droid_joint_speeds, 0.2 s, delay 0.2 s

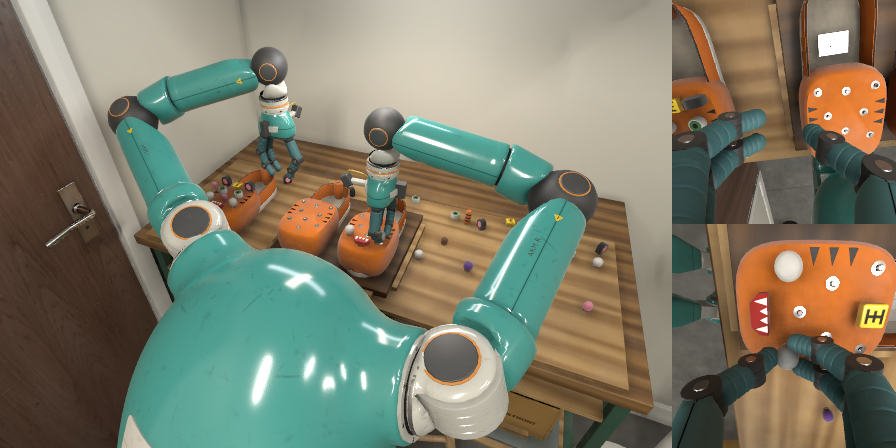R joints 126 36 -64 108 107 -99 87, 364 39 127, 0 0 -100, 97 26 0, 8, tips 0 -13 145, 12 11 146, -12 14 146. L joints 129 100 -73 120 -60 104 -37, 378 311 183, -1 0 -100, 1 -100 0, 30, tips 0 24 145, 12 -23 146, -12 -23 146. Torso joints 395. Base. Camera -213 -284 678, 62 47 -62, 58 -81 -3

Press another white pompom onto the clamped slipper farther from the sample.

[-0.01, 0.00, -0.01, 0.00, -0.01, 0.01, 0.00, 1.00, 0.000, 0.000, 0.000, 0.000, 0.000, 0.000, 0.000, 0.000, 0.000, 0.00, 0.00, 0.00, -0.01, 0.00, 0.00, -0.01, 0.76, 0.000, 0.000, 0.000, 0.000, 0.000, 0.000, 0.000, 0.000, 0.000, 0.000, 0.000, 0.000, 0.00]
